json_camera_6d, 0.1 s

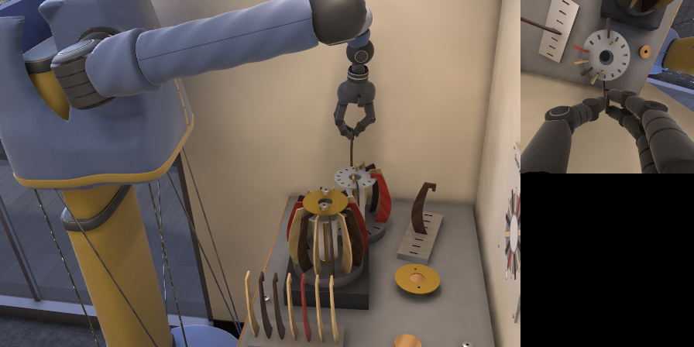R 286 -133 1649, 3 79 61, -100 1 3, 0, tips 0 -11 175, 15 10 177, -15 10 177. Base. Camera 1071, -10 -86 -51
{"arm": {"position": [0.286, -0.133, 1.649], "rotation": [-0.022, 0.609, -0.793, -0.999, 0.009, 0.034], "gripper": 0.000, "thumb": [0.000, -0.011, 0.175], "index": [0.015, 0.010, 0.177], "middle": [-0.015, 0.010, 0.177]}, "base": [0.000, 0.000, 0.000]}

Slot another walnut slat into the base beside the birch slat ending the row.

{"arm": {"position": [0.289, -0.106, 1.666], "rotation": [-0.026, 0.572, -0.820, -0.999, 0.010, 0.038], "gripper": 0.000, "thumb": [0.000, 0.015, 0.160], "index": [0.015, -0.012, 0.166], "middle": [-0.015, -0.011, 0.167]}, "base": [0.000, 0.000, 0.000]}
